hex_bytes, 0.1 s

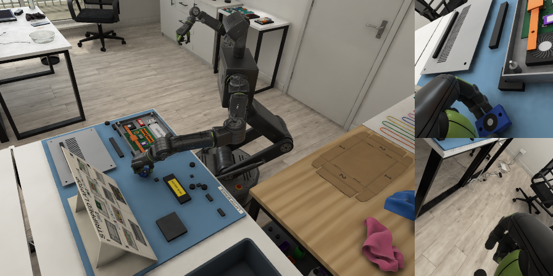R -109 748 1891, 0 100 0, -72 0 -70, 17, tips 17 24 107, 17 70 108, 7 43 74, -10 40 66, -21 39 59. L -211 919 854, 0 100 0, 95 0 -31, 26, tips 15 -26 124, 23 -67 125, 6 -66 125, -10 -40 61, -21 -39 55. Base. Camera 954, 5 64 77, 100 -7 0

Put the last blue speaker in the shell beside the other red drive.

800800800800800800D0E8008008008008008008008008008008008008008008008157F373F7FA7E581CE388008008008008008008008008008017F47F47F87FF7EE800800800
